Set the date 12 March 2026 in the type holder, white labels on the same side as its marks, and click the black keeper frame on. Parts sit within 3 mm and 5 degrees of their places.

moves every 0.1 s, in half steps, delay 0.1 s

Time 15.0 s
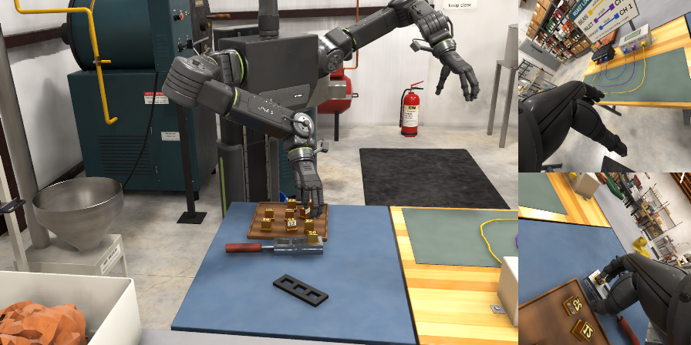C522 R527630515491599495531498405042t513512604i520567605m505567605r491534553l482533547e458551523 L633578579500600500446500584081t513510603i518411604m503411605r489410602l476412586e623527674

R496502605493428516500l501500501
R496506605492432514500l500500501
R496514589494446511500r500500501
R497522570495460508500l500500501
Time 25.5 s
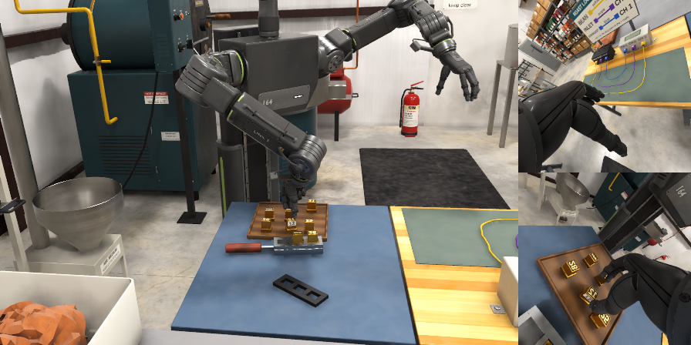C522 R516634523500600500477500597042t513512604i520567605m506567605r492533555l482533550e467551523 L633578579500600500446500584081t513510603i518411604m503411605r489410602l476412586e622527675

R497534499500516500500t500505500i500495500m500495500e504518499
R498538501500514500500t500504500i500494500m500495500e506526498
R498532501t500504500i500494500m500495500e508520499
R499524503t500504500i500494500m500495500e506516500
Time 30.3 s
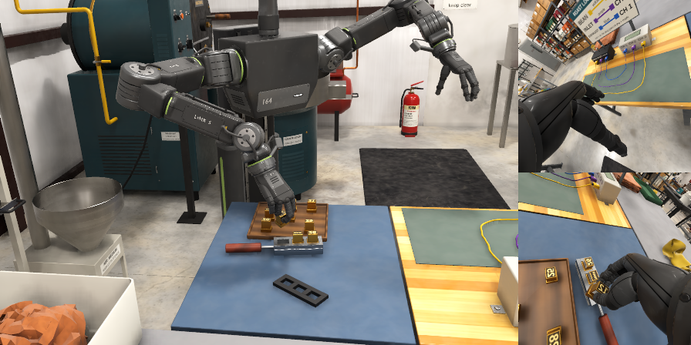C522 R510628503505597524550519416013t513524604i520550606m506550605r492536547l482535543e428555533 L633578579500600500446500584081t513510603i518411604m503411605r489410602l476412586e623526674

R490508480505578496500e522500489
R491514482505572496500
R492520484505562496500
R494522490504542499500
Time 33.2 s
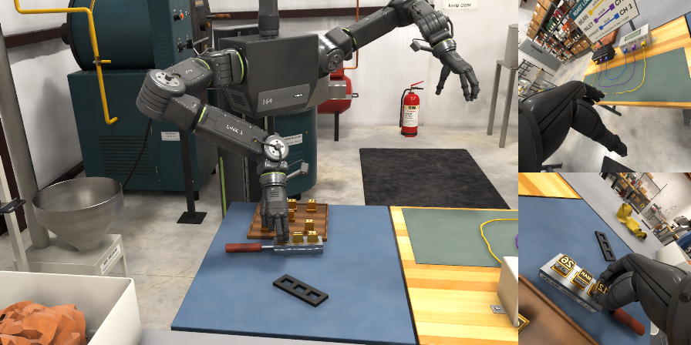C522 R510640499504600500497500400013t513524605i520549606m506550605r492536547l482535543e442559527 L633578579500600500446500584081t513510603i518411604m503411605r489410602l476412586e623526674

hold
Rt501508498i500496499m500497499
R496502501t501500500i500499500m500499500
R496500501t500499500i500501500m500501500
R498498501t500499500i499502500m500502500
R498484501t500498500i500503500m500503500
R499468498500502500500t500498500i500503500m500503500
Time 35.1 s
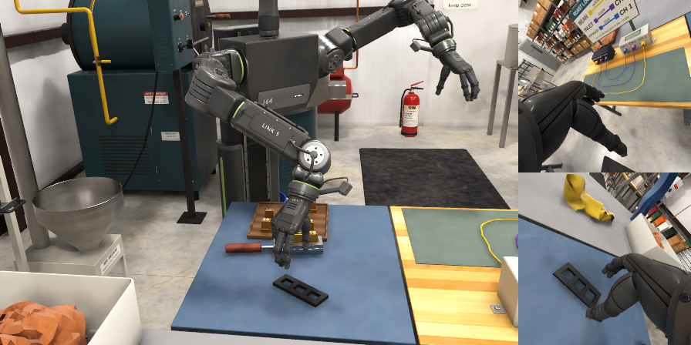C522 R515632463500600502435501424066t512500604i520578605m506578605r492534555l482533550e474558523 L633578579500600500446500584081t513510603i518411604m503411605r489410602l476412586e623526674

R500542489
R497530497
R498516501
hold
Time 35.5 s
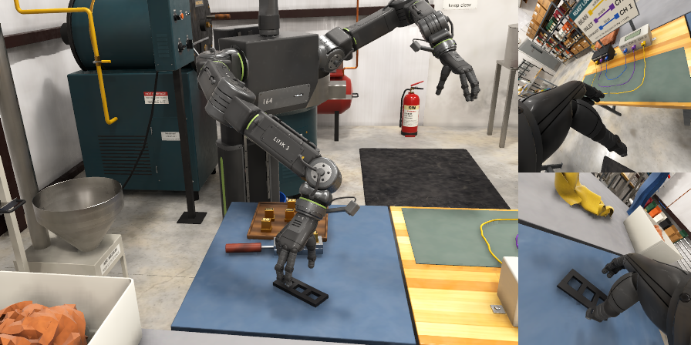C522 R516639459500600500430500429066t512500604i520578605m506578605r492534555l482533550e482565525 L633578579500600500446500584081t513510603i518411604m503411605r489410602l476412586e623526675

hold
hold
R496500501
hold
hold
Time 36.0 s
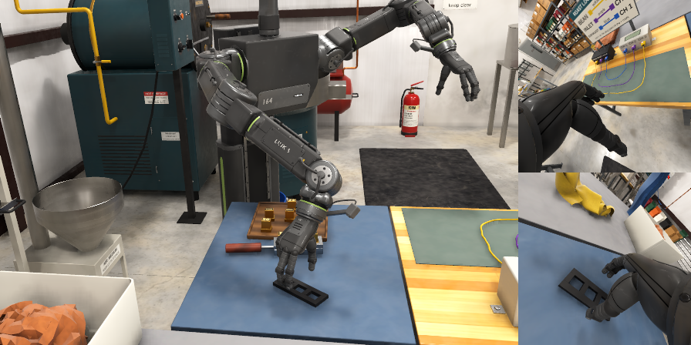C522 R516640459500600500430500429066t512500604i520578605m506578605r492534555l482533550e482566525 L633578579500600500446500584081t513510603i518411604m503411605r489410602l476412586e623526675

hold
hold
R496498501
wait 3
R497510503t500504500i500497500m500497500
R497522503t500506500i500495500m500495500
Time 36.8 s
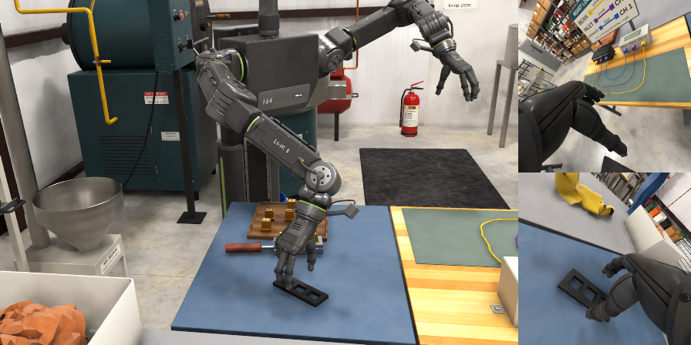C522 R516640458500600500430500429066t512500604i520578605m506578605r492534555l482533550e482566525 L633578579500600500446500584081t513510603i518411604m503411605r489410602l476412586e623526675

R499534503i500495500
R498536501t500505500i500495500m500495500
R498532501t500505500i500495500m500495500
R496524501t500505500i500495500m500495500
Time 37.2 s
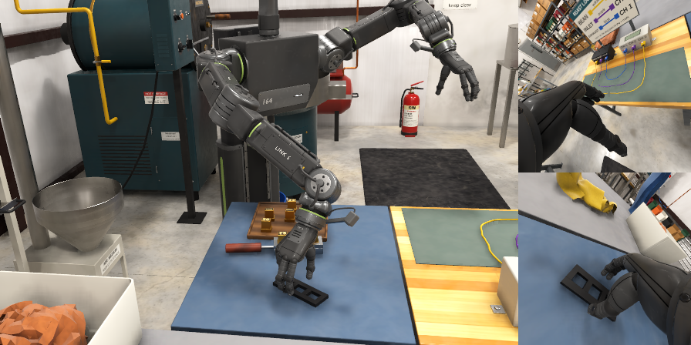C522 R516646458500600500430500429052t512507604i520571605m506572605r492534555l482533550e484570526 L633578579500600500446500584081t513510603i518411604m503411605r489410602l476412586e623526675

R499514503t500505500i500495500m500495500
R499508503t500505500i500495500m500495500
Ri500495500m500495500
R496502501t500504500i500495500m500495500
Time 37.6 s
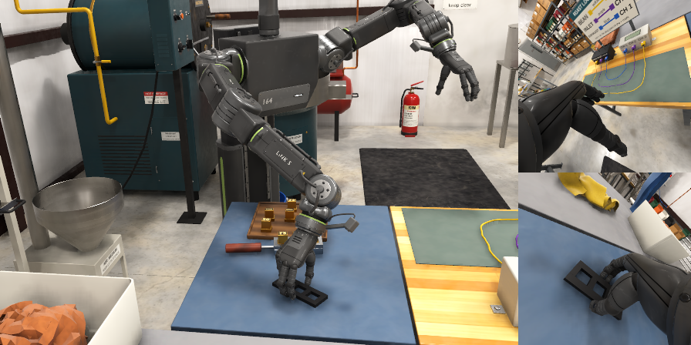C522 R516648458500600500430500429042t512512604i520566605m506566605r492534555l482533550e485571526 L633578579500600500446500584081t513510603i518411604m503411605r489410602l476412586e623526675

Rt500499500i500495500m500495500
Rt500503500i500499500m500499500
Rt501509499i500497499m499497499r500500499l500500499
Rt501516498i499495499m499496499r500500497l500500498
Rt501517497i499494499m499495498l501500498
Rt501517497i499493499m500493498l501501498
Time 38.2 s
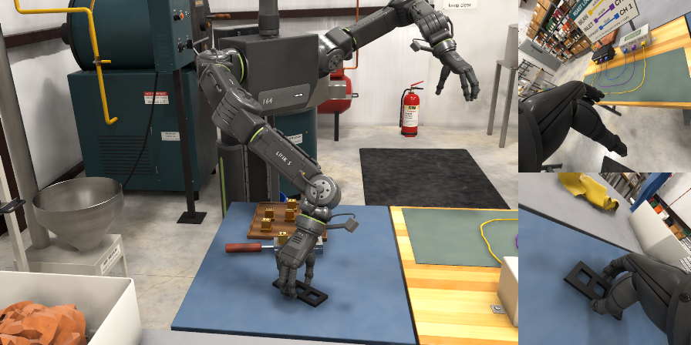C522 R516648458500600500430500429038t512513604i520564605m505564605r492534553l482533548e485572527 L633578579500600500446500584081t513510603i518411604m503411605r489410602l476412586e623526674

R496500501t501515498r500500498l501501498
R496490501t501512498i500494499m500494499r500500498
R496478501t501511498m500495499r500500498l500500498
R496458501t501510499i500495500r500500498l500500498
R497440503t501509499r500500498
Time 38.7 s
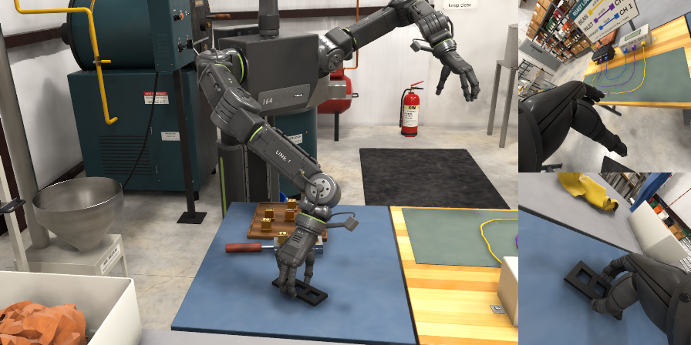C522 R516646458500600500430500429038t512514604i520564605m505564605r492534551l482534546e485571526 L633578579500600500446500584081t513510603i518411604m503411605r489410602l476412586e623526674

R497420510502498499500m500496499r500500498l500500498
R499410520502492499500t500508499i499496499r500501498l500501499e458432486
R501422551507476495500e430422486 Le500502496
R502446583510458492500
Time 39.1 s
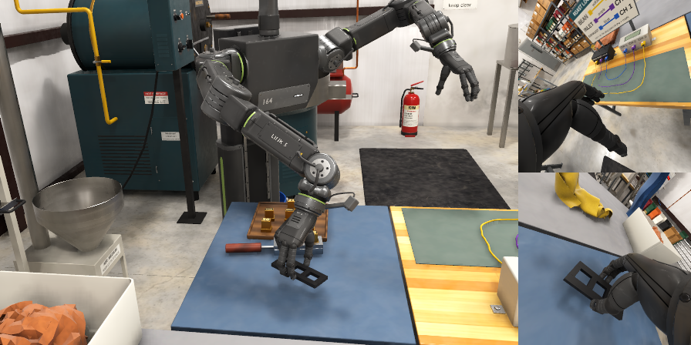C522 R516635460500600500431500427038t512513604i520564605m505564605r492535548l482534544e480563524 L633578579500600500446500584081t513510603i518411604m503411605r489410602l476412586e623526675

R502470604515444490500
R502486611517436489500
R502492611520434490500m500497500r500501500
R503496608521434492500t500507499i500496500
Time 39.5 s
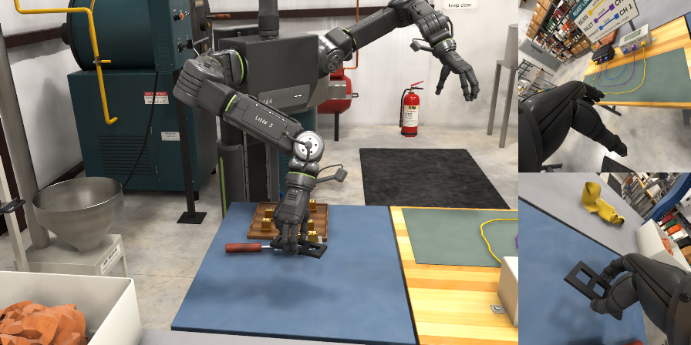C522 R517629477504600508459509409038t512513604i519564605m505564605r492535548l482535544e461552523 L633578579500600500446500584081t513510603i518411604m503411605r489410602l476412586e623527675

R504498606521438494500e433486509
R507498600519442495500m500496499e450486509
R504498588516454496500
R503500574512466498500
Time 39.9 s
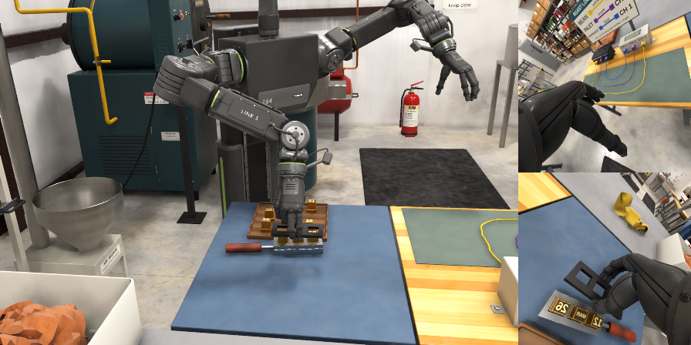C522 R518629491503598518486518403038t512513604i520564606m506564605r492536548l482535544e453550524 L633578579500600500446500584081t513510603i518411604m503411605r489410602l476412586e623526674

R502502549508480499500
R500506528
R500506511
R500504504502498499500
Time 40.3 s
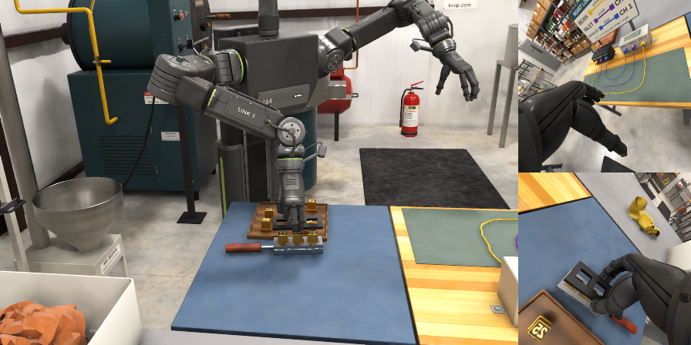C522 R518630498501598522497522403038t512513604i520564606m506564605r492536548l482535544e450550525 L633578579500600500446500584081t513510603i518411604m503411605r489410602l476412586e623527674

hold
hold
hold
R499512503
R499524503498502501500
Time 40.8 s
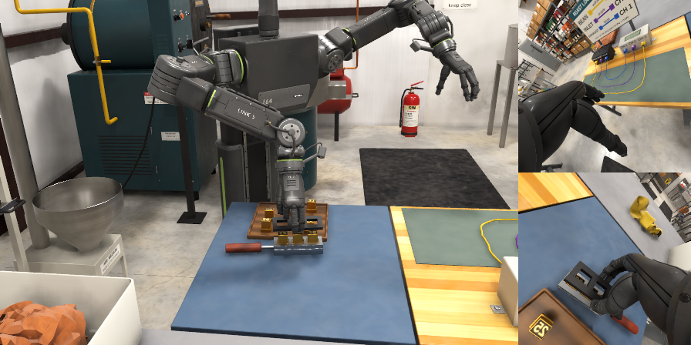C522 R518630499501597523498523403038t512513604i520564606m506564605r492536548l482535544e450550525 L633578579500600500446500584081t513510603i518411604m503411605r489410602l476412586e623527674

R501528504
R501524502
R499518503
R499512503
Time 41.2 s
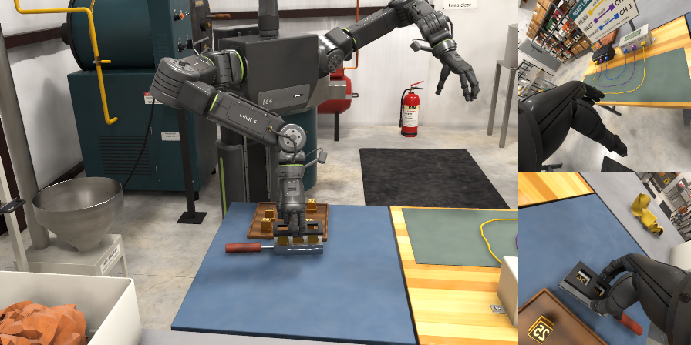C522 R519634499501598522497522402038t512513604i520564606m506564605r492536548l482535544e451552524 L633578579500600500446500584081t513510603i518411604m503411605r489410602l476412586e623527674

R497508503
R495504504497500499500t502508499r500500501
R495502508489500500500
R497502510477500501500
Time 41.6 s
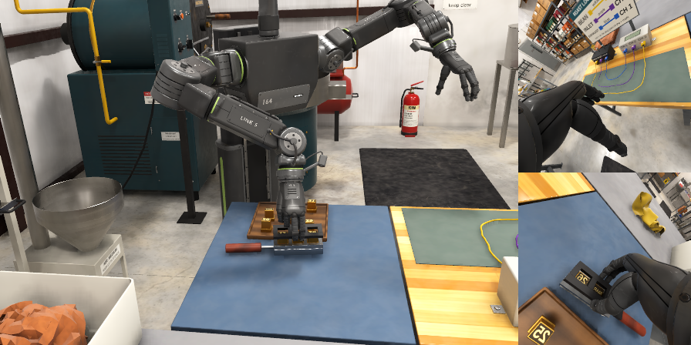C522 R518636499501598521497521402038t513513604i520564606m506564605r492536548l482535544e451553524 L633578579500600500446500584081t513510603i518411604m503411605r489410602l476412586e623527674

R499502513466500500500
R501504513461500500500e514506497
R501504508470500499500e514504497
R500506504t500507499
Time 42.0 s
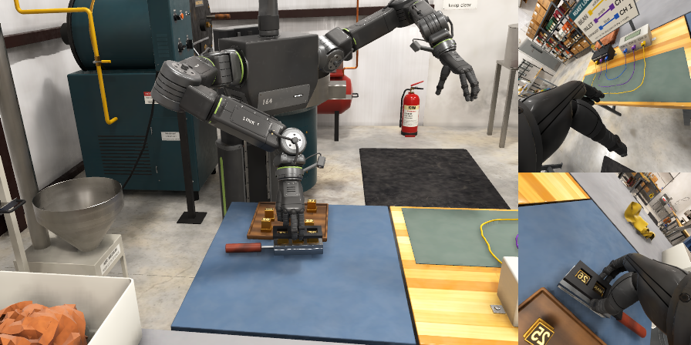C522 R518636500501600507497507400038t513513604i520564606m506564605r492536549l482535544e452554524 L633578579500600500446500584081t513510603i518411604m503411605r489410602l476412586e623527674

R499506503
hold
hold
hold
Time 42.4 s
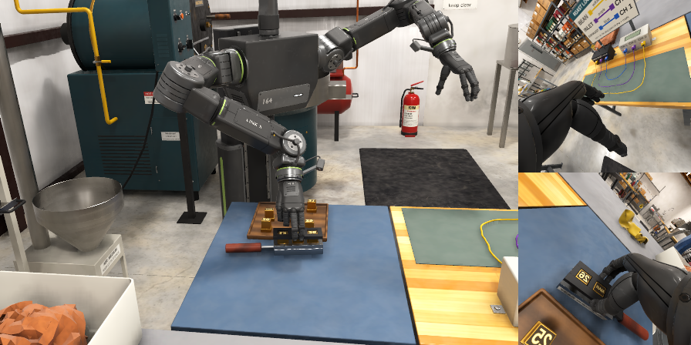C522 R518637500501600499497499400038t513513604i520564606m506564605r492536549l482535544e453554524 L633578579500600500446500584081t513510603i518411604m503411605r489410602l476412586e623526674

hold
R498506501t501517497i499491498m499492498l500499501
R498512501t502530492i498485497m499486496
R498516501t504539485i498480494m499481493
R498516501t504539485i498480494r499500499l500501499
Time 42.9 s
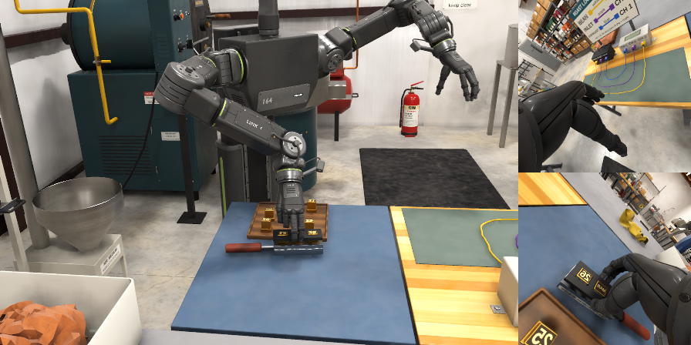C522 R518639500501600500497500400036t512514604i519563605m505563605r492536549l482534545e453555524 L633578579500600500446500584081t513510603i518411604m503411605r489410602l476412586e623526674

R498514501t504539485i498478494m500480493r499500498
R497512503
R497512503l500500499
R497512503
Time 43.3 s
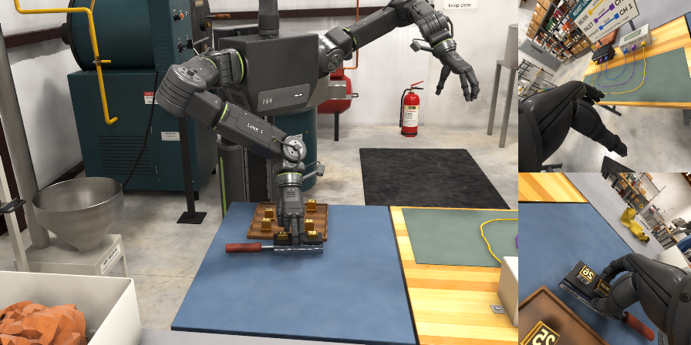C522 R518641500501600499497499400036t513515604i519563605m506563605r491536547l482535543e454556524 L633578579500600500446500584081t513510603i518411604m503411605r489410602l476412586e623526674

R497514503
R496518501
R496520501
R496524501
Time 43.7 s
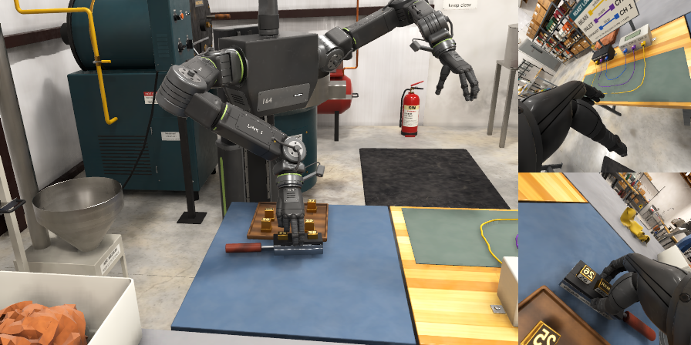C522 R518641500501600499497499400036t513515604i519563605m507563605r491536547l481535543e454557524 L633578579500600500446500584081t513510603i518411604m503411605r489410602l476412586e623526674

hold
hold
hold
R496510501t504537486i499480495m498482494
R496502501t503533489i499483496m498484495
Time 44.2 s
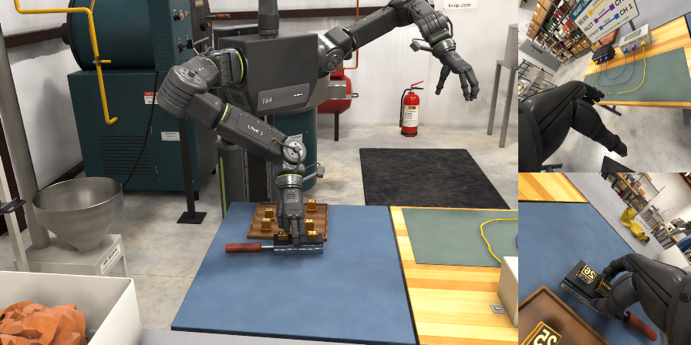C522 R518642500502600499497499400036t512515604i519563605m506563605r491536547l481535543e455557524 L633578580500600500446500584081t513510603i518411604m503411605r489410602l476412586e623526674

R496496501t503530491i499484497m499485496
R496492501t502525493i499487497m499487496r500501499
R497492503t502522495i499488498m500489497
R497492503m499489497
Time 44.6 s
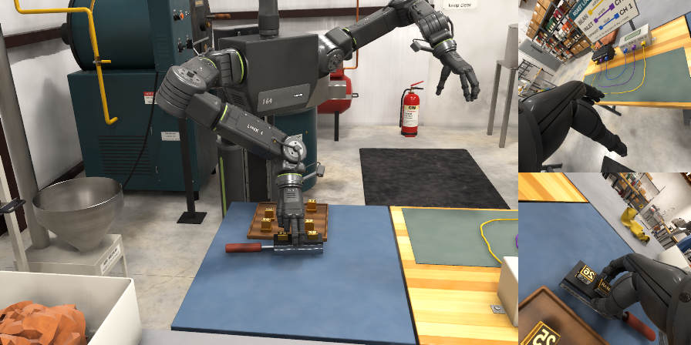C522 R518641500501600499497499400036t513514604i520563605m506563605r491536547l481535543e454557524 L633579579500600500446500584081t513510603i518411604m503411605r489410602l476412586e623526674

Re506490500
hold
hold
hold
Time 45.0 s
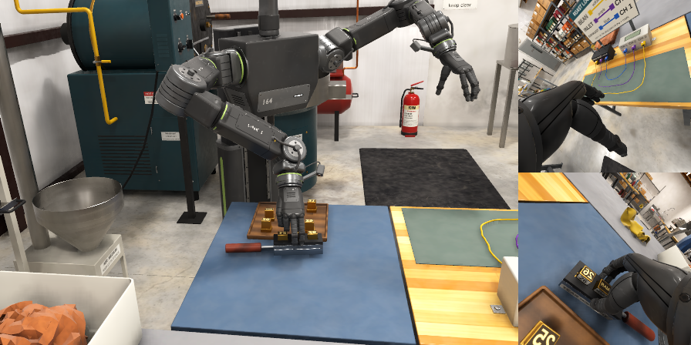C522 R518641500501600499497499400037t513514605i520563606m505564605r491537547l481535543e454556524 L633578579500600500446500584081t513510603i518411604m503411605r489410602l476412586e623527675

hold
R498498501t501517496i499491498m500491497
R498500501t500506499i500497499m500497499
Rt500499500i500501500m500501500
Rt500499500i500502500m500502500
R499488503t500499500i500502500m500502500
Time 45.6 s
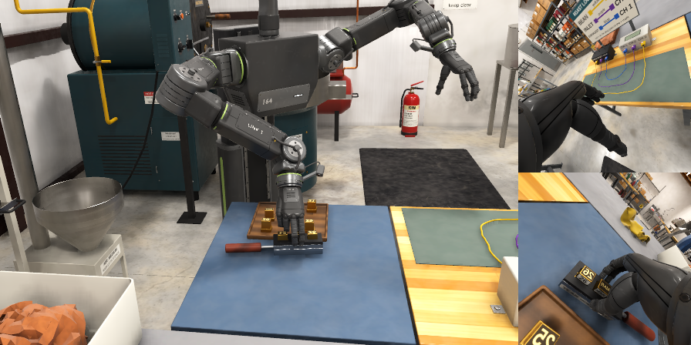C522 R518641500501600499497499400040t513512605i520565605m506565605r491537547l481535543e454556524 L633578579500600500446500584081t513510603i518411604m503411605r489410602l476412586e623527675

R499474503t500498500i500502500m500502500
R498454501t500494500i500505500m500505500r500499501l500500501
R494436502t500491500i500510500m500510500r500497503l501498502
R484418504t500487500i500514500m500514500r500499504l501499504
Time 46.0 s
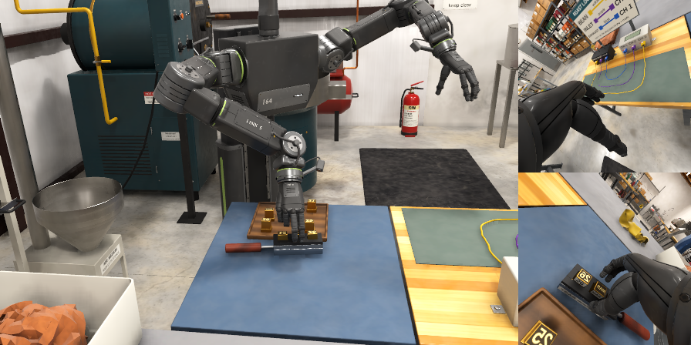C522 R518635500501600499497499400051t513507605i520570606m506570606r491535548l481534544e452553524 L633578579500600500446500584081t513510603i518411604m503411605r489410602l476412586e623526674

R471404507t500485500i500516500m500517500r500498504e446452517
R454396509t500486499i499514499m500514500r500500505l500500502
R443396514l500500501
R439406515r500500504l500500501
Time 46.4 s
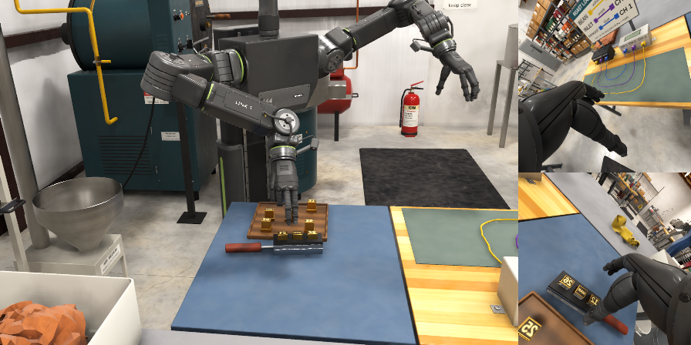C522 R514622501502600499497499400081t513492604i520587605m506587606r491534553l482533547e446548526 L633578579500600500446500584081t513510603i518411604m503411605r489410602l476412586e623527674

R443418514r500500502l500500501
R450434511l500500501
R462448508l500500501
R475466508l501500501
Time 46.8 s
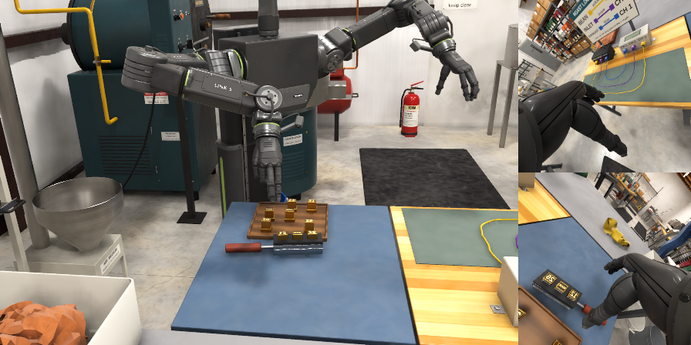C522 R505609503502600499497499400081t513490603i520589604m506589606r491534555l481533548e431544532 L633578579500600500446500584081t513510603i518411604m503411605r489410602l476412586e623527674

R487482505l501500501
hold
Rl500500501
hold
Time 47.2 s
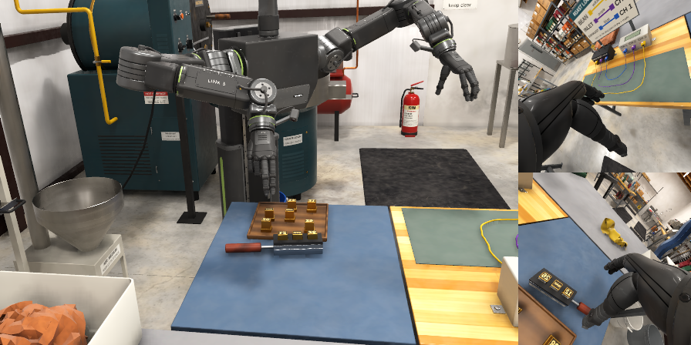C522 R503607503501600499497500400081t513490603i520589604m506589606r491534555l482533549e429544533 L633578579500600500446500584081t513510603i518411604m503411605r489410602l476412586e623527674

hold
hold
hold
hold
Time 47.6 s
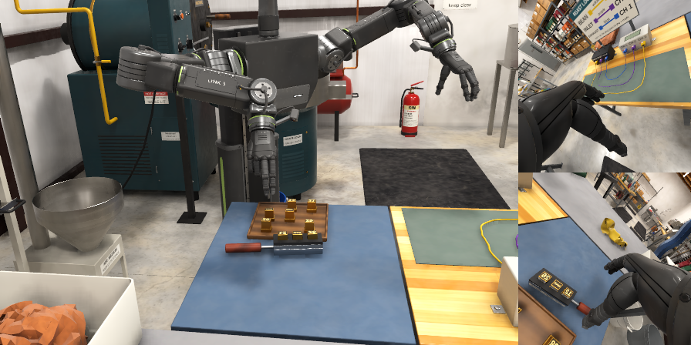C522 R503607503501600500497500400081t513490603i520589604m506589606r491534555l482533550e429544533 L633578579500600500446500584081t513510603i518411604m503411605r489410602l476412586e623527674

hold
hold
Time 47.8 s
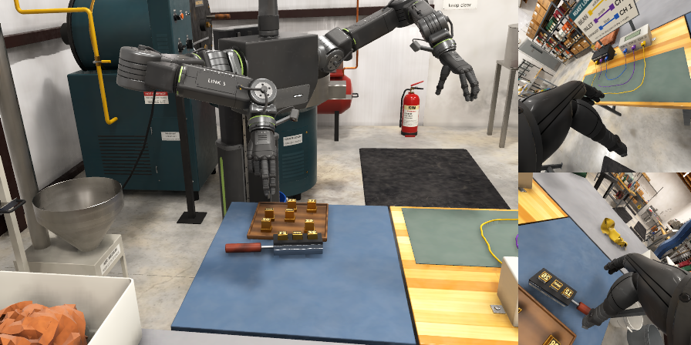C522 R503607503501600500497500400081t513490603i520589604m506589606r491534555l482533550e429544533 L633578579500600500446500584081t513510603i518411604m503411605r489410602l476412586e623527674

hold
hold
hold
hold
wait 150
done
